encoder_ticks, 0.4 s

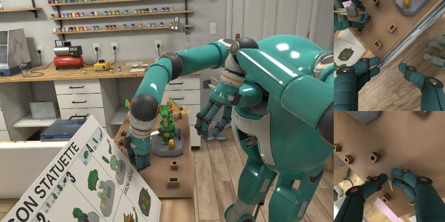R joints 106 12 -87 47 -96 101 137, 559 -27 933, 5 -43 -90, -13 89 -43, 7, tips 0 -12 146, 12 12 147, -12 13 147. L joints 85 57 -45 138 -98 100 -74, 372 103 1041, 35 -14 -93, -92 -21 -32, 36, tips 0 27 145, 12 -26 147, -12 -26 147. Torso joints 466. Base. Camera 776 667 1372, -41 -84 -36, -89 45 -5
3257,2184,1061,2579,955,3195,3606,7,0,-12,146,12,12,147,-12,13,147,3011,2698,1538,3616,931,3188,1204,36,0,27,145,12,-26,147,-12,-26,147,466,0,0,2048

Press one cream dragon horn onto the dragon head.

3256,2184,1061,2579,954,3195,3606,0,0,-8,146,12,8,147,-12,13,147,3011,2698,1538,3616,931,3188,1204,36,0,27,146,12,-26,147,-12,-26,147,466,0,0,2048
